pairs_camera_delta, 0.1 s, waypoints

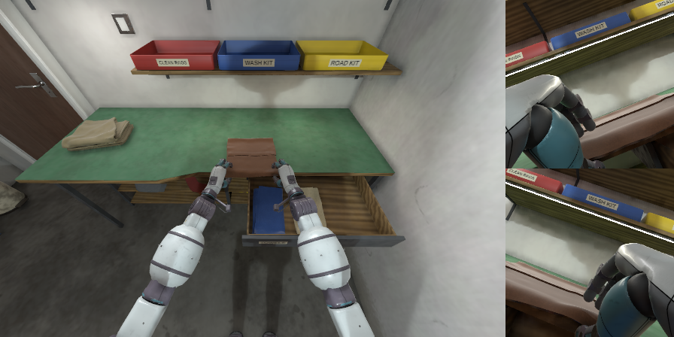R 114 19 851, -28 -11 95, 0 -99 -11, 35, tips 21 29 153, 30 86 154, 6 84 154. L -122 20 862, 27 -14 95, 0 99 15, 46, tips 21 -24 153, 30 -91 155, 6 -91 155. Base. Head 0 49. Camera 1464, 0 -66 -75

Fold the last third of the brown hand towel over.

R: position x=+0 y=+1 z=-3 grip=-6 thumb thumb_x=+0 thumb_y=+2 thumb_z=+0 index index_x=+0 index_y=-4 index_z=+0 middle middle_x=+0 middle_y=-5 middle_z=+0 | L: position x=+0 y=+0 z=-4 rotation rx=-0.3 ry=+0.0 rz=+0.4 grip=-7 thumb thumb_x=+0 thumb_y=-3 thumb_z=+0 index index_x=+0 index_y=+7 index_z=+0 middle middle_x=+0 middle_y=+5 middle_z=+0 | base forward=+1 left=+0 turn_left=+0.0 | head pan=+0.5 tilt=-0.2
